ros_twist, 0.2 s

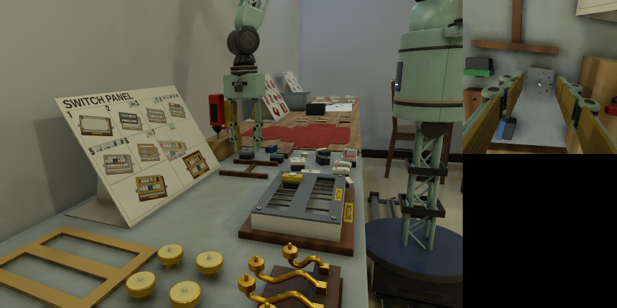R 636 534 51, 0 0 -100, 100 -4 0, 57. Base. Camera 284 1505 304, 38 -89 -26, -92 -38 -5

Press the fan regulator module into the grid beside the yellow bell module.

twist: {linear: {x: 0.000, y: 0.002, z: -0.006}, angular: {x: 0.00, y: 0.00, z: 0.00}}
gripper: {position: 0.035}
cmd_vel: {linear: {x: 0.000, y: 0.000}, angular: {z: 0.00}}
